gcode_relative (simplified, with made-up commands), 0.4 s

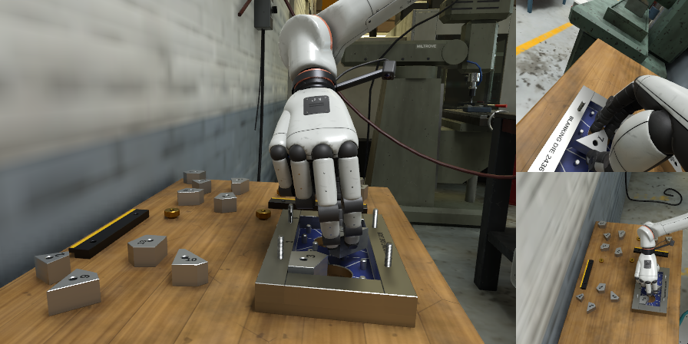R 493 99 63, -12 1 -99, 1 100 1, 27, tips 21 41 176, 34 88 178, 8 92 178, -14 61 80, -31 59 72. Base. Camera 520 618 243, 16 -97 -20, -99 -16 1

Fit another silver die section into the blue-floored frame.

G91 G1 X-0.4 Y0.0 Z-9.7 A0.0 B0.0 C0.0 S12.5
